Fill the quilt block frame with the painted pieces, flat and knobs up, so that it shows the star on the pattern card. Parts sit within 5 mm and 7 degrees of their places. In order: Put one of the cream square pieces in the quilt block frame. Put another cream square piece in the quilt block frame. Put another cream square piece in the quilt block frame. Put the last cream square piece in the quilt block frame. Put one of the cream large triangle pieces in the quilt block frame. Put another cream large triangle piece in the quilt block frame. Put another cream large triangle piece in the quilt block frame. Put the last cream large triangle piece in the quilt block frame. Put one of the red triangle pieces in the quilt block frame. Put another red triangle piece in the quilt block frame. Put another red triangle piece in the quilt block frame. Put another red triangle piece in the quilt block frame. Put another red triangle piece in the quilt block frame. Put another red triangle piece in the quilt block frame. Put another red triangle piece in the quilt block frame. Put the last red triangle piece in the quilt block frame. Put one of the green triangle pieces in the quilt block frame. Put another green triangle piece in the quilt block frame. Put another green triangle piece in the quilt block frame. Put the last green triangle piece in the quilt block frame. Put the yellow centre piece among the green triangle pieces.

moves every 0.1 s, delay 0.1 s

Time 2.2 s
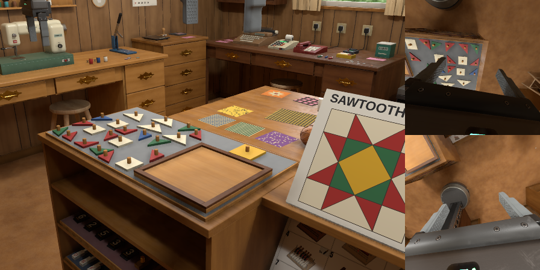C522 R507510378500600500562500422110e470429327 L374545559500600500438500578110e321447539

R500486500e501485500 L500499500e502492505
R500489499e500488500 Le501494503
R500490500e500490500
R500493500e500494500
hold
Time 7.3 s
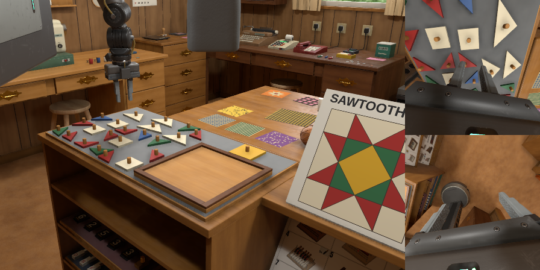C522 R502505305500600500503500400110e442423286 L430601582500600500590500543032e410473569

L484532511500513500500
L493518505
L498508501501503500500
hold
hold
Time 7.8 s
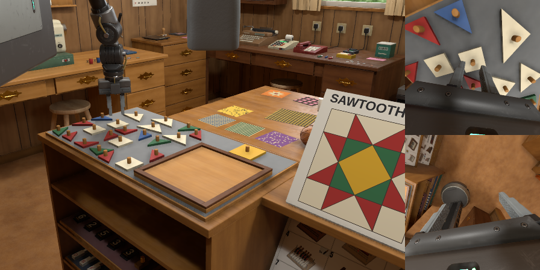C522 R502505305500600500503500400110e442423286 L423614587500600500596500527032e409484571

hold
L501510500
L502520499
L502522499
L501514500500500500468
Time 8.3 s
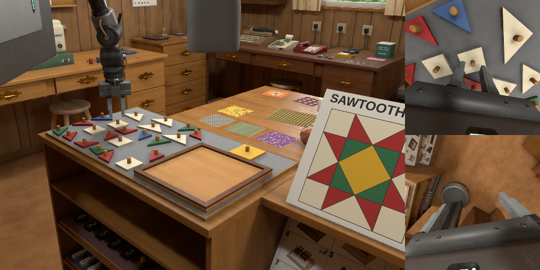C522 R502505305500600500503500400110e442423286 L424618587500600500596500526032e409490571

L500507500
L500504499
hold
hold
hold
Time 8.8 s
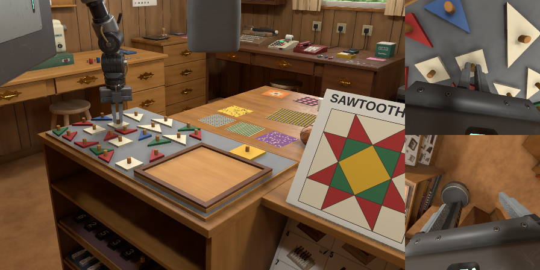C522 R502505304500600500503500400110e442423286 L424621587500600500596500526011e409492571

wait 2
L500487499
L503472498
L513462490
L524464478
L536475469
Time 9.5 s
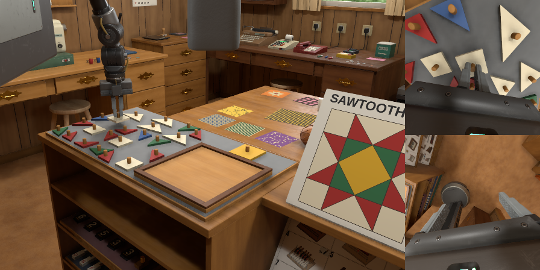C522 R502505305500600500503500400110e442423286 L425613586500600500596500526010e410484570

L542486465
L545496462
L546499462
L546500462500499500500
L545500462
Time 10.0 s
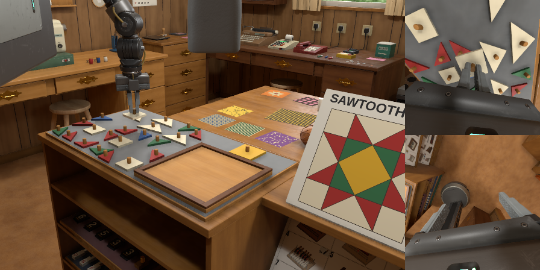C522 R502505305500600500503500400110e442423286 L445606569500600500596500526010e411484570

L546500462
L546500462
L546501462
L546501462
L545501462e539544484
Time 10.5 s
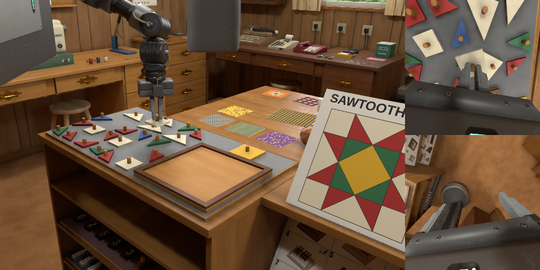C522 R502505305500600500503500400110e442423286 L469606549500600500596500527010e419513567

L545500461e546530483
L545500462500499500500e551518482
L545500461e553512480
L544502463e552507479
L543504465e551502477
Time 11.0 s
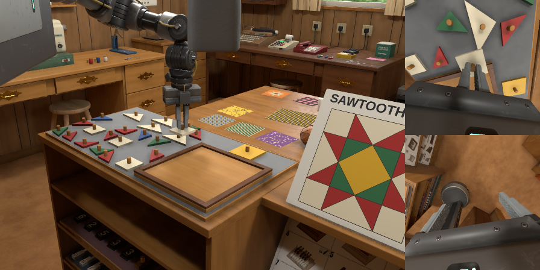C522 R502505305500600500503500400110e442423286 L488606533500600500596500528010e438522560

L533509473e541500480
L522511481e528500485
L510509490
hold
hold
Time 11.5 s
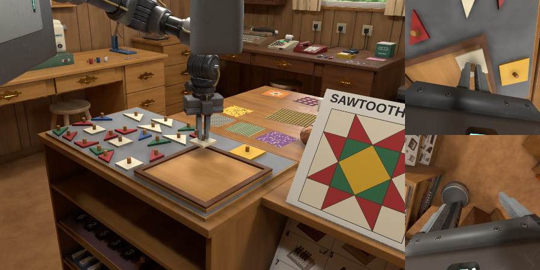C522 R503505304500600500503500400110e442423285 L502610520500600500596500528010e455523552

L499500501
hold
L499505500
L498513501e502499499
L497518501e502500499
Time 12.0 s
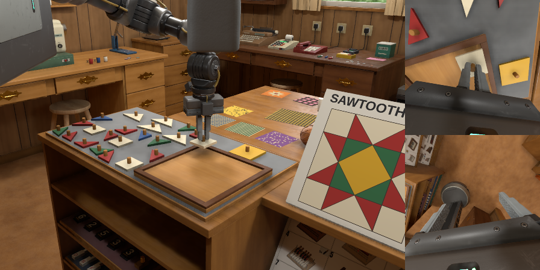C522 R502505304500600500503500400110e442423285 L502611521500600500596500528010e455523552

L498517501
L499513501
L500508502
L500504502
L500502501
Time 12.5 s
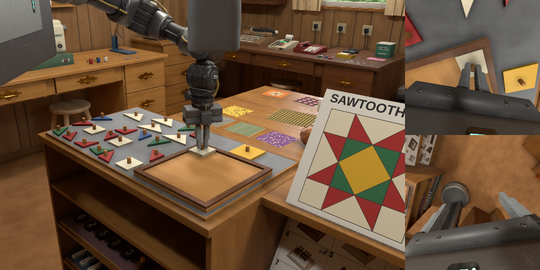C522 R502505305500600500503500400110e442423286 L502618521500600500596500528010e455524551

L500501501500500500514
L500501501500500500512
hold
hold
hold
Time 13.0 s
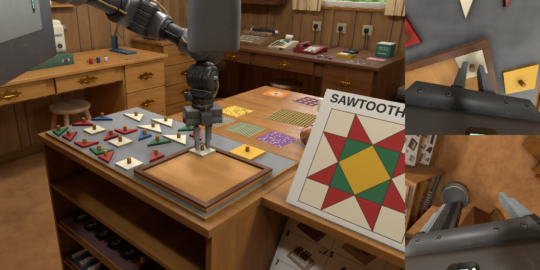C522 R502505305500600500503500400110e442423286 L502618522500600500596500528022e455524551

hold
hold
hold
hold
L500487500
L498476499500501500500e501484506
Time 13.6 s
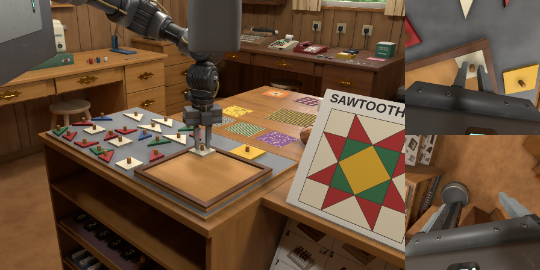C522 R502505305500600500503500400110e442423286 L502618522500600500596500528022e455524551

L486474495500507500500e496480510
L470483490500513500510e489484512
L456492485500518500500
L450496483500520500500
L446499483500521501500
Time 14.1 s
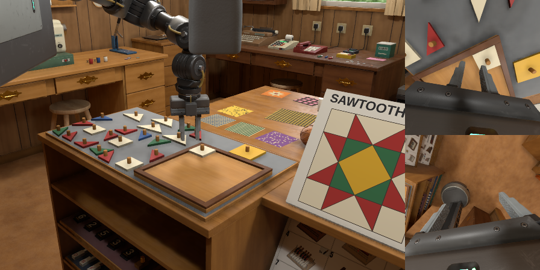C522 R502505304500600500503500400110e442423286 L490610518500600500599499511032e451518556

L445500482500522501500
L445501481500522501500
L446501481500521500500
L446502482500521500500
L449505483499521500500
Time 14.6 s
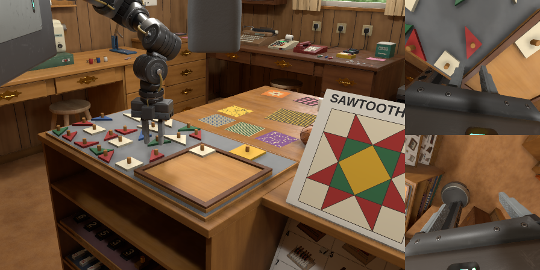C522 R502505304500600500503500400110e442423286 L464610509500600501597500475032e442518560

L460511486499519501500
L473515491500514501500
L487512496500508501500
hold
L500501500500501500500
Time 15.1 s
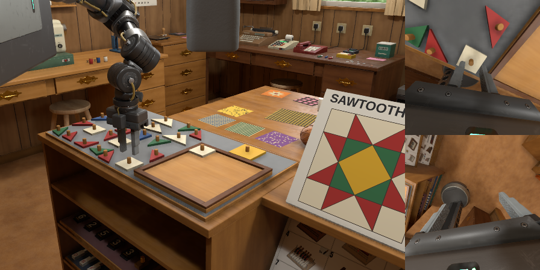C522 R502505305500600500503500400110e442423286 L449614504500600500588500453032e437523560

hold
hold
hold
L498509500
L497518500
L497519500
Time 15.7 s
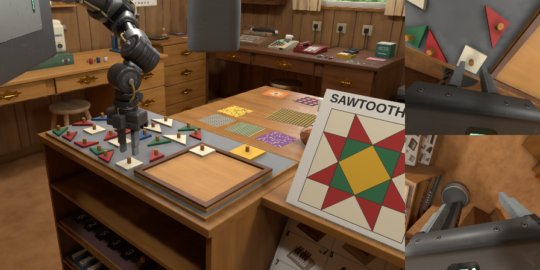C522 R502505305500600500503500400110e442423286 L449615504500600500588500452032e437524560

L499513500500500500467
L500507500
L500504500
hold
hold
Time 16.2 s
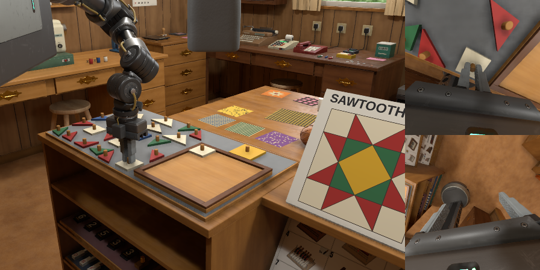C522 R502505305500600500503500400110e442423285 L448621504499600500588501452011e435526560

hold
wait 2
L500486500
L502472498e509487503
L510464493e520487500
L519467486500500500500e535490491
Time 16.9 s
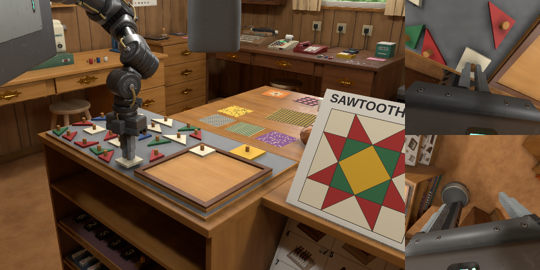C522 R502505305500600500503500400110e442423285 L449617504500600500588500452010e436524560

L529477480e547493483
L536487476e554492477
L539497474e554493473
L538502474e551491471
L530508480e537494476
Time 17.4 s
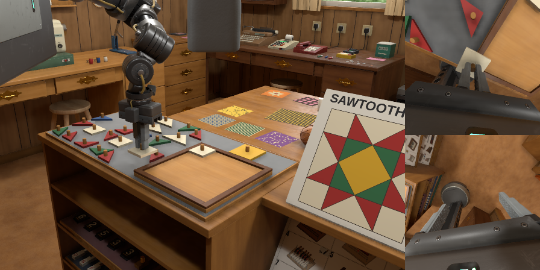C522 R502505304500600500503500400110e442423285 L462607495500600500588500452010e457520552

L521511486e522499483
L511510492
hold
hold
hold
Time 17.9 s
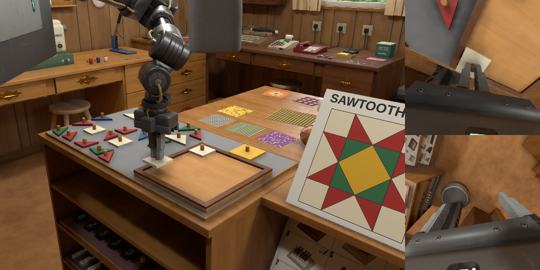C522 R502505305500600500503500400110e442423285 L471611488500600500588500452010e467519545

hold
L499508500
L499515501
L498519501
L499515501
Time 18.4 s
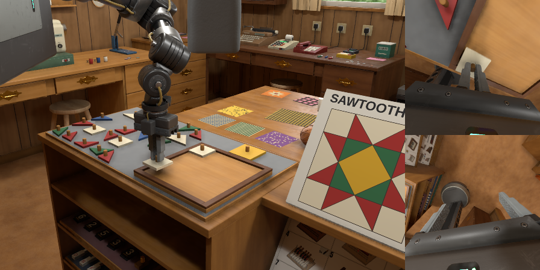C522 R502505304500600500503500400110e442423285 L471613488500600500588501452010e467521545

L498510500
L498506499
hold
L499502500500500500514
L500501500500500500513
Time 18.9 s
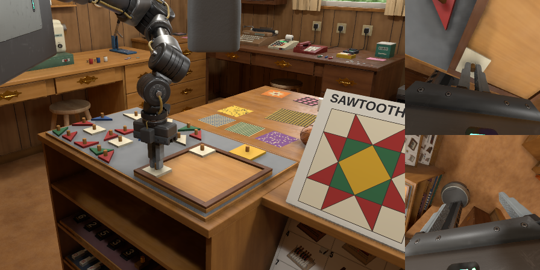C522 R502505305500600500503500400110e442423285 L470618488500600500588500452010e465524544

hold
hold
hold
hold
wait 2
L500486501
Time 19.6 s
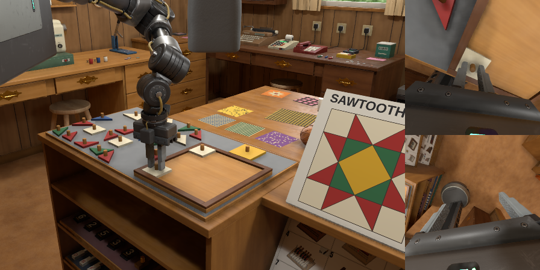C522 R502505305500600500503500400110e442423285 L470619488500600500588500452023e465524544

L498475503
L492474513500501500500
L483483526500501500509
L475492538500501500500
L471497546500501500500
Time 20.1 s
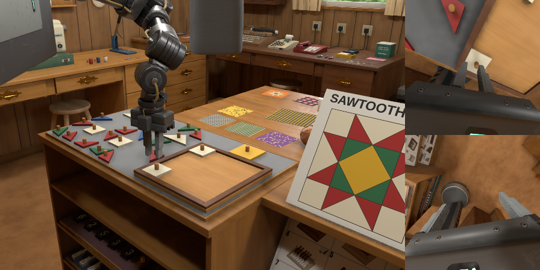C522 R503505304500600500503500400110e442423285 L467610493500600500588500452023e462519549

L469500549500502500500
L468500550
L468500549500502500500
L468499549
L469499549500502500500
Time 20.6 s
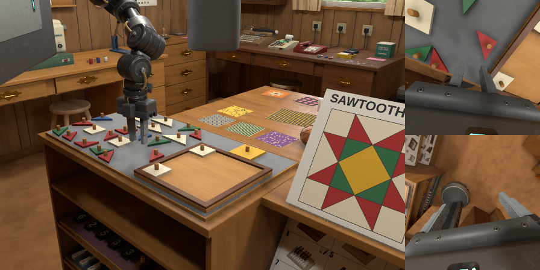C522 R502505305500600500503500400110e442423285 L453610516500600500586500450032e434509565

L469500549
L469502550500502500500
L470505547
L477510536
L484515525500501500500
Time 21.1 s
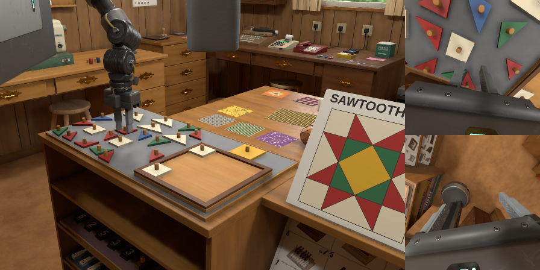C522 R502505305500600500503500400110e442423285 L438610539500600500585500447032e410495571

L493512512
hold
hold
hold
hold
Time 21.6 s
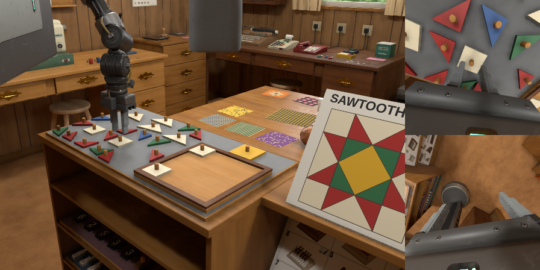C522 R503505305500600500503500400110e442423285 L434615546500600500584500446032e407494571

hold
L499509500
L498518499
L498519499
L500513500500500500468
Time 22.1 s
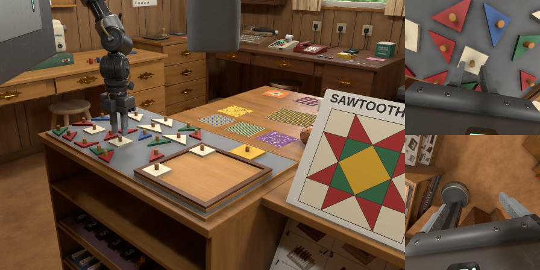C522 R502505304500600500503500400110e442423285 L434618545500600500585500447032e409496571

L500507500
L500504500
hold
hold
hold
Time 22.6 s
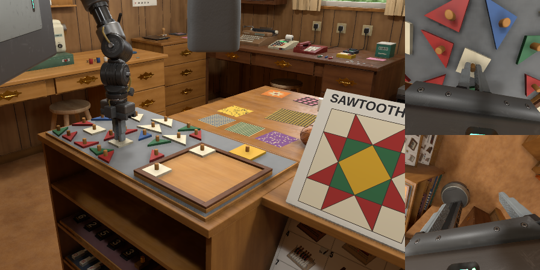C522 R502505304500600500503500400110e442423285 L434621545499600500585500447011e411498570

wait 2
L500486500
L502472497
L510463487
L519465474
L529476463
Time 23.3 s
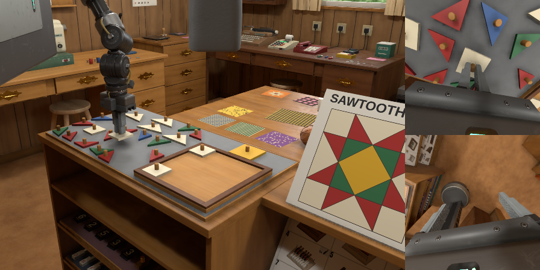C522 R502505305500600500503500400110e442423285 L435613544500600500585500447011e407494571

L535488458
L537497455e550529494
L537499454e558528490
L537499455
L536500454
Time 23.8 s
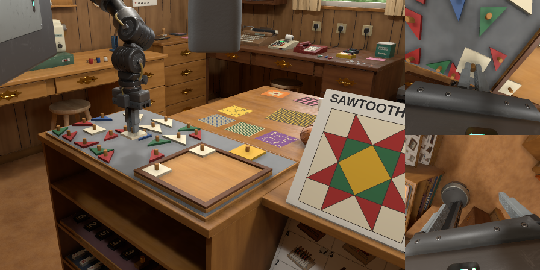C522 R502505305500600500503500400110e442423285 L450607525500600500585500447011e424502569

L536500454
L536500454
L536500454
L536500455
L536500455e557506460
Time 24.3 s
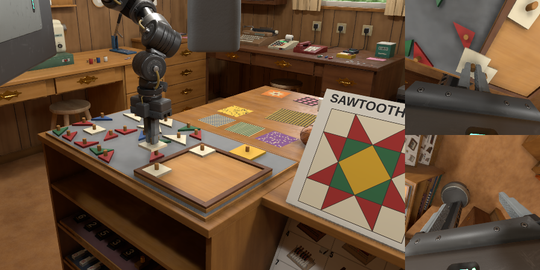C522 R502505305500600500503500400110e442423285 L468607503500600500585500447011e453513557

L535500455e555499458
L536500454e553493456
L535500455e547492454
L536499455e541495453
L536500456e535497454
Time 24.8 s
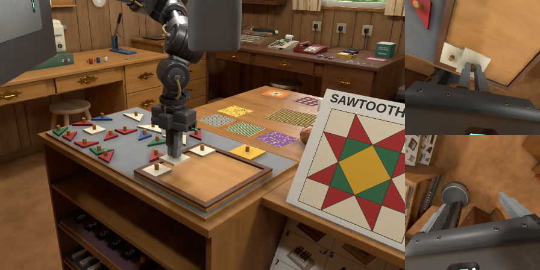C522 R502505305500600500503500400110e442423286 L485607481499600500585501447011e479514536

L536501455e529503454
L534504457e525503455
L526508466
L518512478500500499500
L508509490
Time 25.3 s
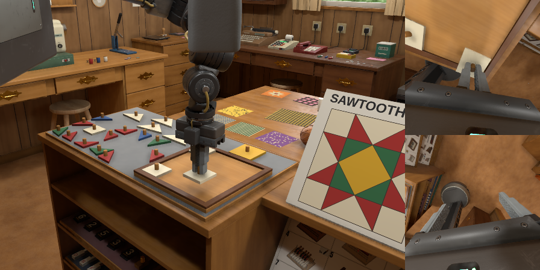C522 R502505304500600500503500400110e442423285 L501608461499600500584501447011e492514515

L503504497
hold
hold
hold
L500508499
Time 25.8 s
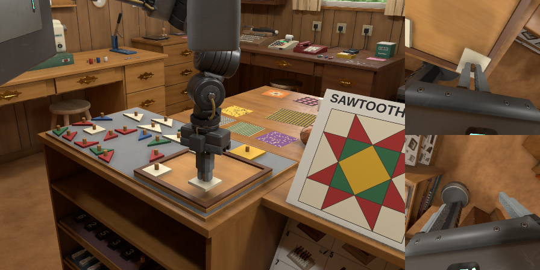C522 R502505305500600500503500400110e442423285 L503611458500600500585500447011e493516511

L500516499
L499520500
L500516501
L500510499
L500506498
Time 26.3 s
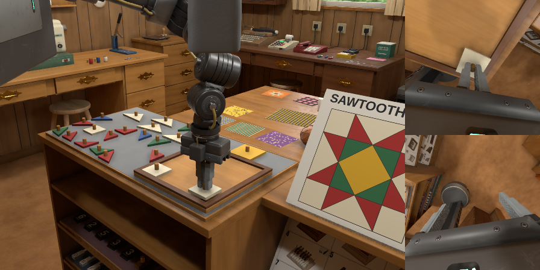C522 R502505305500600500503500400110e442423285 L503618458500600500585500447011e492521510

hold
L500501499500500500514
L500501499500500500512
hold
hold
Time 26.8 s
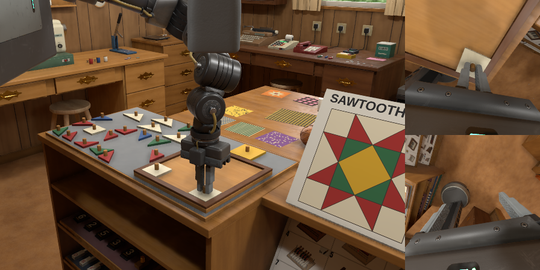C522 R502505304500600500503500400110e442423285 L503619457500600500585500447020e492521510

hold
hold
L500486500
L498474502
L490473512
L479484525500500500509
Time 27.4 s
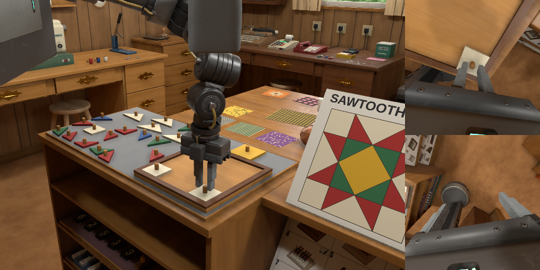C522 R502505305500600500503500400110e442423285 L503614457500600500585500447023e493518510

L469492537
L463497543
L460500546
L460500546e468495546
L461500546
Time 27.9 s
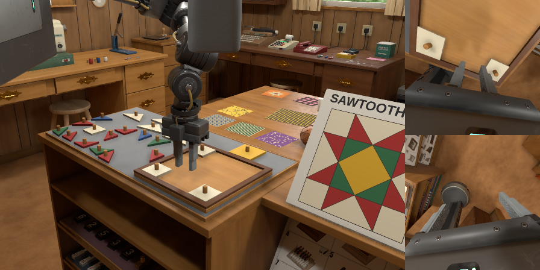C522 R502505305500600500503500400110e442423285 L489610474500600500585500447032e484516528

L460500546500501501500
L460500546
L461500546
L461500546
L460500546
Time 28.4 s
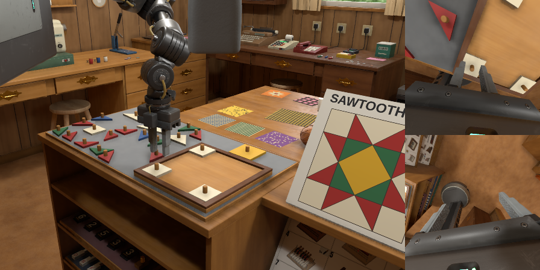C522 R502505304500600500503500400110e442423285 L471610495500600500584500446032e463513550

L461500546
L460500546500501500500
L460500546
L460499546
L461500546
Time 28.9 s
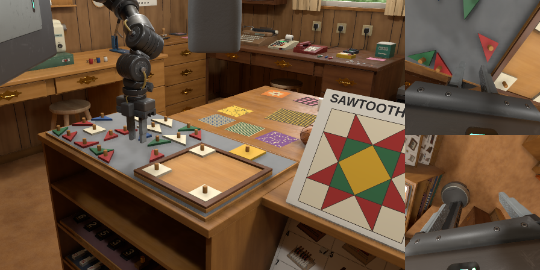C522 R502505305500600500503500400110e442423285 L452610518499600500584500445032e433506566

L460500546
L461500545
L460499546
L461499547e451474498
L461499546500501499500e456479496
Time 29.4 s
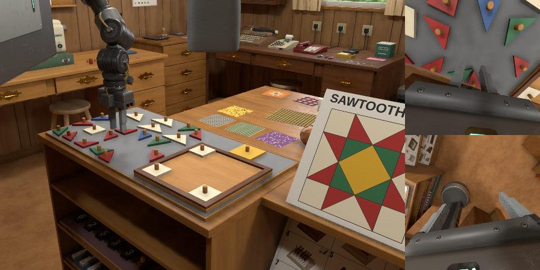C522 R502505305500600500503500400110e442423285 L433610540499600500584500445032e405493571

L461500545
L461500546
L460502546
L462504544
L470510534
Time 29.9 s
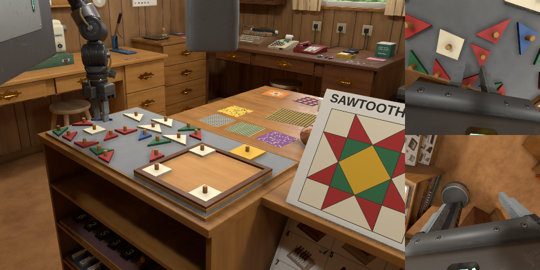C522 R502505305500600500503500400110e442423285 L414610562500600500583500444032e388483568

L481515523501501500500
L492512511
hold
L500501500
hold
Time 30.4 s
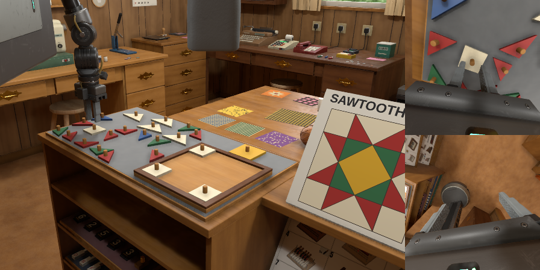C522 R502505305500600500503500400110e442423285 L406614572500600500583500444032e389484568

hold
L500509500
L500518500
L501519500e522514504
L501513500500500500468e518510503
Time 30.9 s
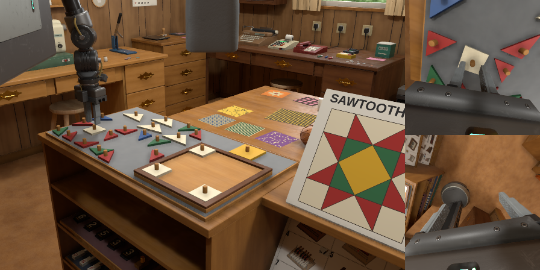C522 R502505304500600500503500400110e442423285 L405618572500600500583500444032e392486569

L500507499e513506501
L500504499e508503501
L499501500500500500500
L500500500
hold
